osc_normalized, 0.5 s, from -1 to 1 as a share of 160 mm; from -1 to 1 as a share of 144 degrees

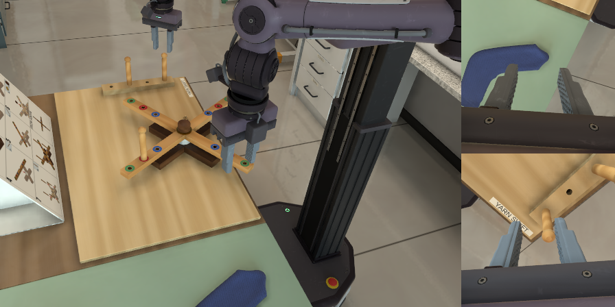R 410 -382 995, 0 1 -100, 78 -62 -1, 36. L 442 301 1120, 0 0 -100, -97 -24 0, 44. Base. Camera 724 844 1674, -33 -68 -66, -93 36 9

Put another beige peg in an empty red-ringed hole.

[-0.086, -0.219, -0.157, -0.003, 0.000, 0.001, 0.35, 0.002, -0.004, 0.000, 0.000, 0.000, 0.000, 0.20, 0.000, 0.000, 0.000]
